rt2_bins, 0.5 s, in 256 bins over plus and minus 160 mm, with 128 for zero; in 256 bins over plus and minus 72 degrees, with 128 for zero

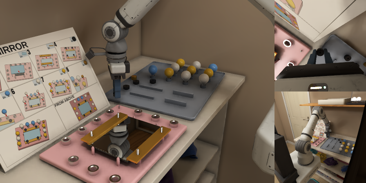R 658 115 44, 1 0 -100, 73 -69 1, 25. Base. Camera 59 841 475, 52 -74 -41, -82 -58 0

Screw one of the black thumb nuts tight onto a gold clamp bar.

0 90 173 146 128 128 164 255 128 128 128
